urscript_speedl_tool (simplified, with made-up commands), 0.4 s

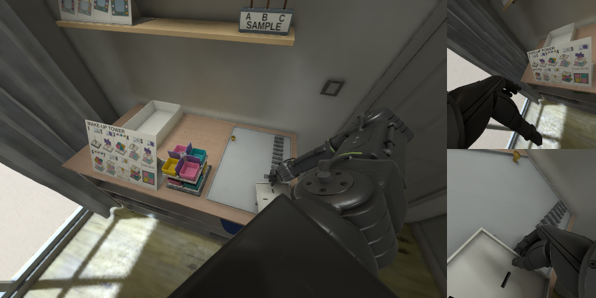R 254 706 379, -1 97 -24, 10 24 96, 5, tips 12 29 106, 20 46 106, 5 47 106, -8 34 55, -18 33 50. L -486 278 116, 0 100 0, 61 0 -79, 81, tips 13 10 103, 18 -89 104, 3 -90 105, -11 -90 102, -24 -88 86. Base. Head -38 49. Camera 744, 0 75 66, 100 0 0

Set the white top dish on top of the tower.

right: speedl(in_tool([0.002, -0.006, -0.023, 0.00, 0.00, 0.00]), a=5)
right: rq_move(255)
right: set_thumb([0.017, 0.093, -0.068])
right: set_index([-0.011, -0.046, -0.027])
right: set_middle([-0.005, -0.052, -0.031])
right: set_ring([0.000, 0.000, -0.005])
right: set_little([0.002, 0.000, -0.005])
left: speedl(in_tool([0.001, -0.001, 0.000, 0.00, 0.00, 0.00]), a=5)
left: rq_move(0)
left: set_thumb([0.000, 0.000, 0.000])
left: set_index([0.000, 0.000, 0.000])
left: set_middle([0.000, 0.000, 0.000])
left: set_ring([0.000, 0.000, 0.000])
left: set_little([0.000, 0.000, 0.000])
set_base([0.000, 0.000, 0.000])
set_head([0.00, 0.00])
